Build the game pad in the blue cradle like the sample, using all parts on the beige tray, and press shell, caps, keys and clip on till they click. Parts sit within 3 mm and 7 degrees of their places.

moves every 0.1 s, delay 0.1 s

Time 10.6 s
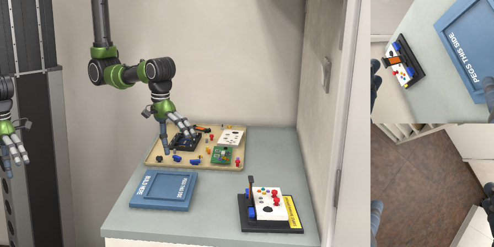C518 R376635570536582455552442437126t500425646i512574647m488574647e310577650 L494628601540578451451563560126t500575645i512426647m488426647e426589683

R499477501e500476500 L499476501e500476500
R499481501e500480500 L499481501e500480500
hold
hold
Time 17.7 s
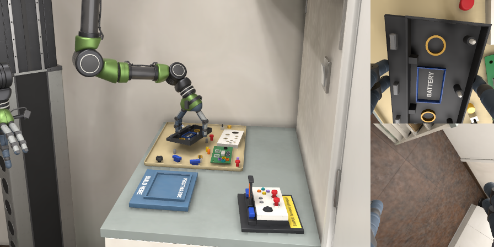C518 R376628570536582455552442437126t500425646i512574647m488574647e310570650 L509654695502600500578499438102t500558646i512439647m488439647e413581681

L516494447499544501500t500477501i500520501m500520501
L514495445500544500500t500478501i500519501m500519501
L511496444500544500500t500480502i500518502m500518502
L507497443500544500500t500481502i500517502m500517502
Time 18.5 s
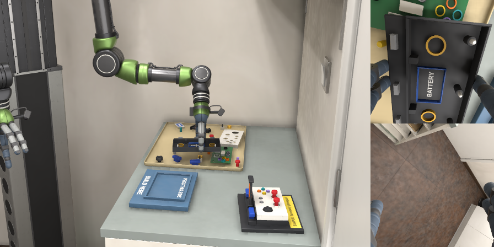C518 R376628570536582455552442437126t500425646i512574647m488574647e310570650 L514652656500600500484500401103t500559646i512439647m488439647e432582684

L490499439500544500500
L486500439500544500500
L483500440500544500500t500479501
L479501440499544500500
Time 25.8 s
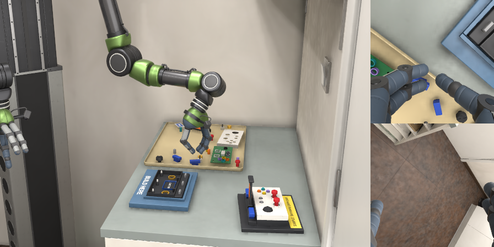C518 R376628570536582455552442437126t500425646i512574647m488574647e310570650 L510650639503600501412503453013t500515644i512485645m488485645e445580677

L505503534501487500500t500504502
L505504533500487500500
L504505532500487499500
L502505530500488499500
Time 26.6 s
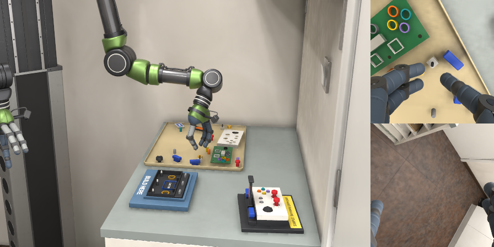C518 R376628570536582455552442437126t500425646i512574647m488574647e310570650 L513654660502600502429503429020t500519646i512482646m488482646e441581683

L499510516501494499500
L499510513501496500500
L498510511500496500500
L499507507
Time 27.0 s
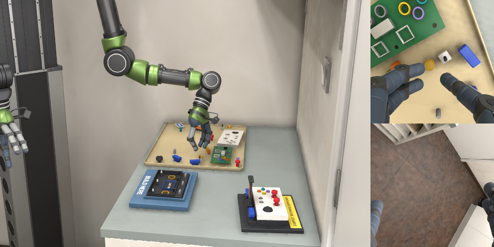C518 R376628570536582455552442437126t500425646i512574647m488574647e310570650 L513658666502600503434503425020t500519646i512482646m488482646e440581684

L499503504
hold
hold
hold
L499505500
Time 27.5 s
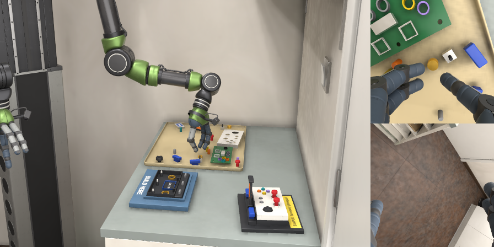C518 R376628570536582455552442437126t500425646i512574647m488574647e310570650 L513659667502600502434503425020t500519646i512482646m488482646e440581684

L500510501
L500515501
L500515501
L499513501
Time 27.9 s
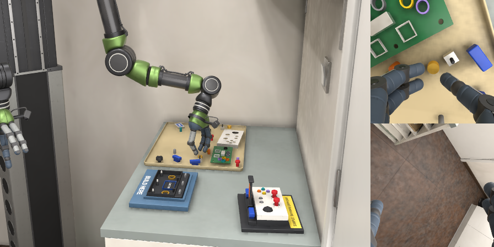C518 R376628570536582455552442437126t500425646i512574647m488574647e310570650 L513663667502600502434503425020t500519646i512482646m488482646e442581684

L500510500
hold
L500502500
hold
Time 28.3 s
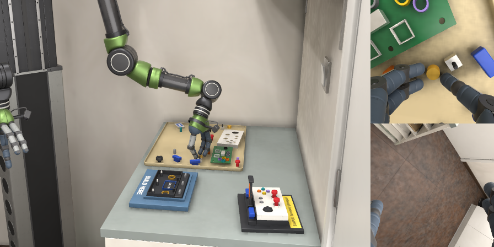C518 R376628570536582455552442437126t500425646i512574647m488574647e310570650 L513666667502600502434503425020t500519646i512482646m488482646e443580684

hold
Lt500495500i500505500m500505500
hold
Lm500505500
hold
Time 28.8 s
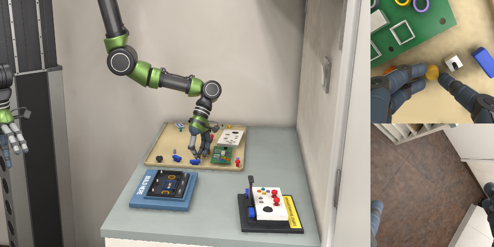C518 R376628570536582455552442437126t500425646i512574647m488574647e310570650 L513666667502600502434503425013t500515646i512485647m488486647e443580684

Lt500497499i500504500
Lt500496499i500506500
Lt500495498i500507499
Lt500495498i500508498
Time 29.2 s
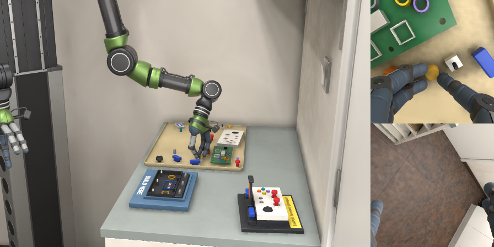C518 R376628570536582455552442437126t500425646i512574647m488574647e310570650 L513666667502600502434503425011t500515646i512486648m488487647e443580684

Lt500495498i500508497
Lt500495498i500509496
hold
hold
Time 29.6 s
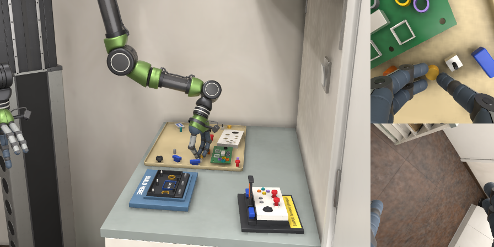C518 R376628570536582455552442437126t500425646i512574647m488574647e310570650 L513666667502600502434503425010t500514645i512487647m488487646e443580684

L499500500
hold
L498500500
hold
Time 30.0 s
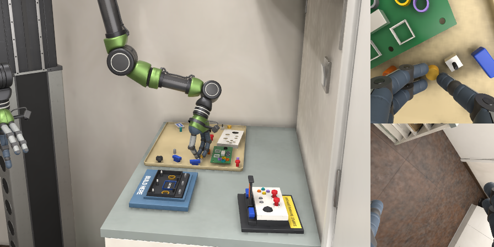C518 R376628570536582455552442437126t500425646i512574647m488574647e310570650 L513666667502600502434503425010t500514645i512487647m488487647e443580684

hold
L499500500
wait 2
L499488500
L499476499
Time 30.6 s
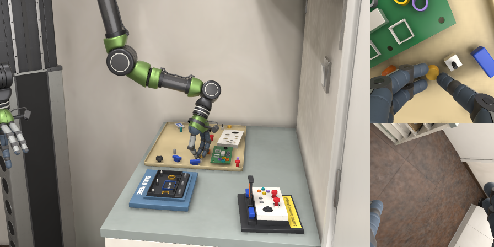C518 R376628570536582455552442437126t500425646i512574647m488574647e310570650 L513665667502600502434503425010t500514645i512487647m488487647e442581684

L498465494501501500500
L494462487501502500500
L489462472502504501500
L485464458503507501500
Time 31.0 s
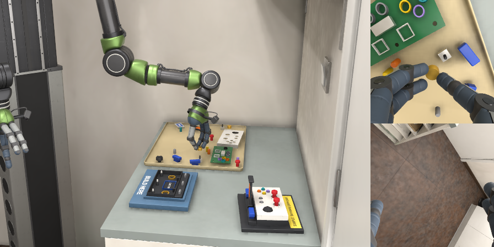C518 R376628570536582455552442437126t500425646i512574647m488574647e310570650 L512653663502600504433504426010t500514645i512487647m488487647e438581683

L480470445504510502500
L477476437504512502500
L476483433505513502500
L475488431505513502500
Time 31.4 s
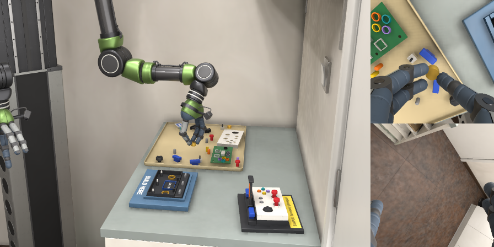C518 R376628570536582455552442437126t500425646i512574647m488574647e310570650 L504644642501600509424507436010t500514645i512487647m488487647e437581680

L475494430505513502500
L475498430505513502500
L475503430505513502500
L475507430504513502500
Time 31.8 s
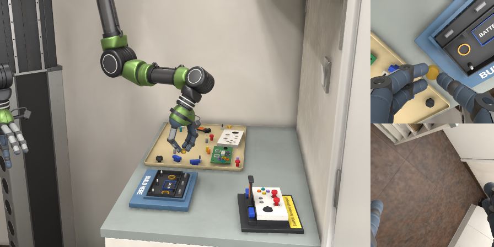C518 R376628570536582455552442437126t500425646i512574647m488574647e310570650 L496643618501599516414510449010t500514645i512487647m488487647e442580671

L475512431504513502500
L476517433504512501500
L478523440504511500500
L481528450503509500500
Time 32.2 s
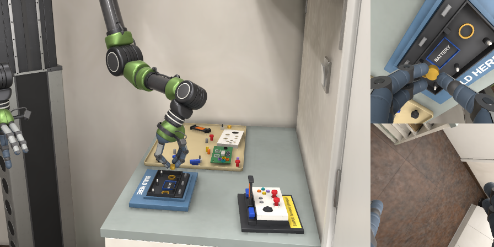C518 R376628570536582455552442437126t500425646i512574647m488574647e310570650 L487649595503597522408511463010t500514645i512487647m488487647e449574655

L486531465502506500500
L491529479
L496520491500502500500
L498509497499501500500
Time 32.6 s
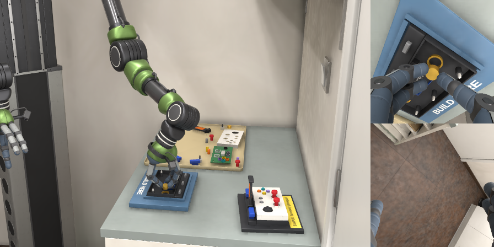C518 R376629570536582455552442437126t500425646i512574647m488574647e310570651 L483659586504597525406512468010t500514645i512487647m488487647e453568643

hold
hold
hold
hold
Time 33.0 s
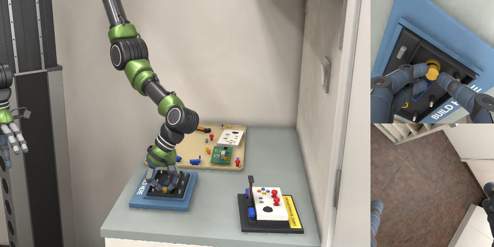C518 R376628570536582455552442437126t500425646i512574647m488574647e310570651 L483659585504597524406512469010t500514645i512487647m488487647e453567643

L500500501
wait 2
L501499501501500500500
L501500502
L501502501
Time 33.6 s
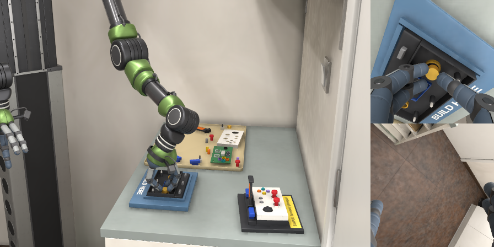C518 R376628570536582455552442437126t500425646i512574647m488574647e310570651 L484659585504597524406512469010t500514645i512487647m488487647e454567642

hold
L499502501
L499501500
L499501500499500500500
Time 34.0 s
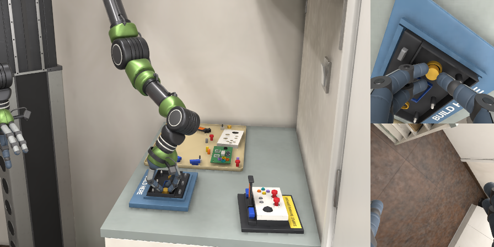C518 R376628570536582455552442437126t500425646i512574647m488574647e310570651 L484660586504597525406512469010t500514645i512487647m488487647e454566642

L500500501494500500500
L500501503489500501500
L499501505485500501500
L500501506484500501500
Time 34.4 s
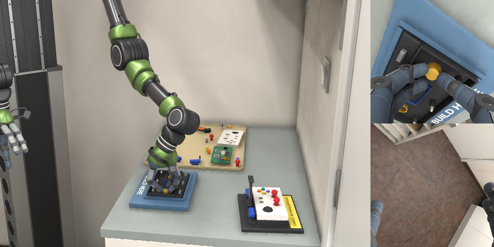C518 R376629570536582455552442437126t500425646i512574647m488574647e310570651 L484661585504598517406509468010t500514645i512487647m488487647e452570648

L500500505488500500500
hold
hold
hold
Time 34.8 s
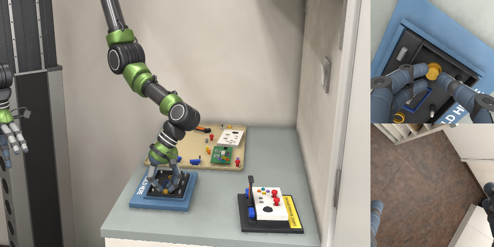C518 R376628570536582455552442437126t500425646i512574647m488574647e310570651 L484661587503600504406504467010t500514645i512487647m488487647e450573653

hold
hold
L499499501
hold
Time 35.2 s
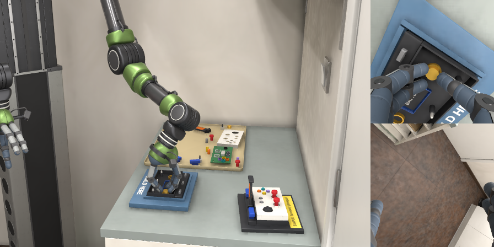C518 R376629570536582455552442437126t500425646i512574647m488574647e310570651 L484661586503600504406504467010t500514645i512487647m488487647e449573653

L499498502
hold
hold
hold
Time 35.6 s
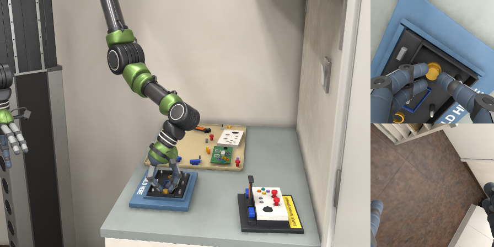C518 R376628570536582455552442437126t500425646i512574647m488574647e310570651 L484661587503600504406504467010t500514645i512487647m488487647e449573654

Lt500499500i500501500
Lt500499500i500501500
Lt500501500i500499500m500499500
Lt500502500i500499500m500497500
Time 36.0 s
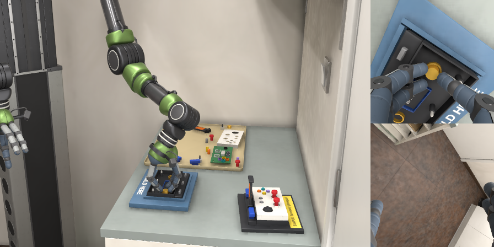C518 R376628570536582455552442437126t500425646i512574647m488574647e310570651 L484661587503600504406504467012t500515646i512485648m488487647e449574654

Lt500503499i500497499m500496500
L499498500t500504500m500496500
L499495500t500503500i500497499m500497500
L499491501i500498500
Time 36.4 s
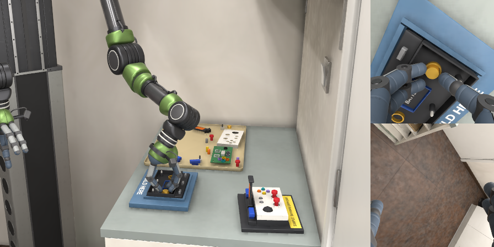C518 R376628570536582455552442437126t500425646i512574647m488574647e310570651 L484661586503600504406504467018t500518645i512483647m488483647e449574654

L499485501
L499481501
L499484500
hold
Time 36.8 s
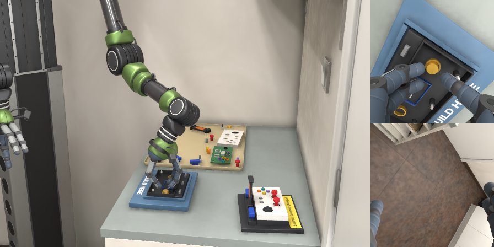C518 R376628570536582455552442437126t500425646i512574647m488574647e310570651 L484656587503600504406504467020t500519646i512482647m488482647e448575656

hold
hold
hold
hold
L500499501
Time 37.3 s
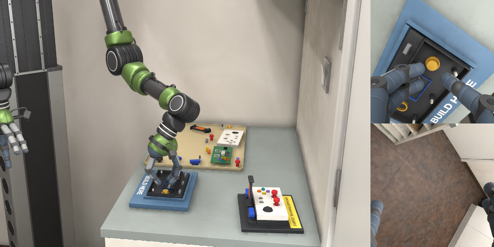C518 R376628570536582455552442437126t500425646i512574647m488574647e310570651 L484654586503600504406504467020t500519646i512482647m488482647e448575656

hold
L500499500
L500500500
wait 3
L511495510498503499500i500501500
L524490521497506498500t500495499i500504499m500503499
L538489534495509495500t500498500i500502500m500502500
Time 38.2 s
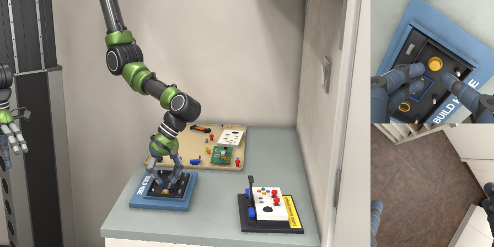C518 R376629570536582455552442437126t500425646i512574647m488574647e310570651 L487653589504600502405505470019t500519645i512483647m488482646e448575657

L545491544494512493500t500494498i500505499m500505499
L548494552494514491500t500501500i500500501m500500501
L549494556495516490500
L546496561497517489500t500502501i500498500
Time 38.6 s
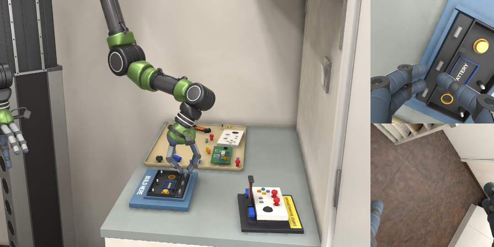C518 R376628570536582455552442437126t500425646i512574647m488574647e310570651 L504651604513599493402512485015t500516645i512485647m488485647e449577665

L543496563499517488500
L539497567501517488500
L536497568503516488500
L531498571505516488500
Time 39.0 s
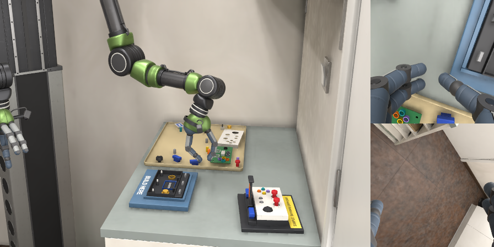C518 R376628570536582455552442437126t500425646i512574647m488574647e310570651 L519650626524596488403525504016t500517645i512484646m488484647e447579673

L527498572507516488500
L522499574509517489500
L519499575510517491500
L514500576512516493500
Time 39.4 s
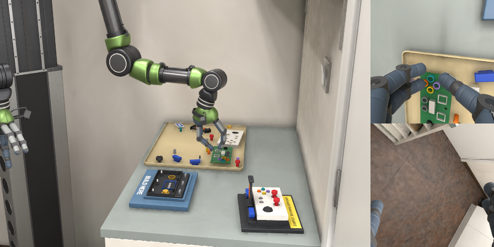C518 R376628570536582455552442437126t500425646i512574647m488574647e310570650 L528649651534593490410536525016t500517645i512484646m488484647e444580679

L510500577513516495500
L504500577513516497500
L500500578514516499500
L495500577514516501500
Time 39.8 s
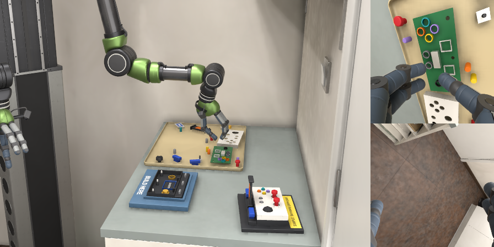C518 R376628570536582455552442437126t500425646i512574647m488574647e310570650 L532649678537593496419534547016t500517645i512484646m488484647e440581683

L491501577514516503500
L486502576512517505500
L482502575511517507500
L477502574510518509500
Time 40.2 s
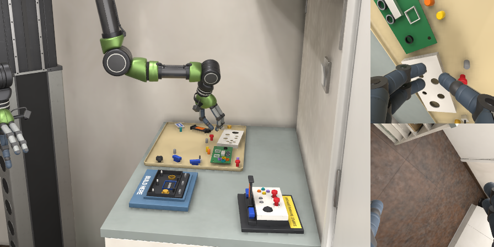C518 R376628570536582455552442437126t500425646i512574647m488574647e310570650 L528650704532595502429523566016t500517645i512484646m488484647e437581686

L473503572509518510500
L468503570507518511500
L464504568505518512500
L459505565502518513500
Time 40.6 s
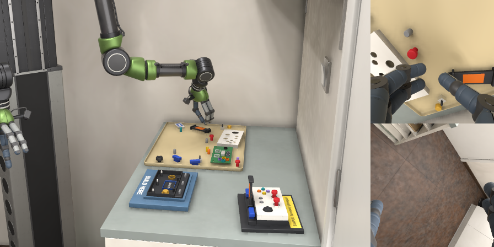C518 R376628570536582455552442437126t500425646i512574647m488574647e310570650 L518651729520598504443509582016t500517645i512484646m488484647e435581688

L456507562500518513500
L455509556498517512500
L456511549497515510500
L463514538497512507500
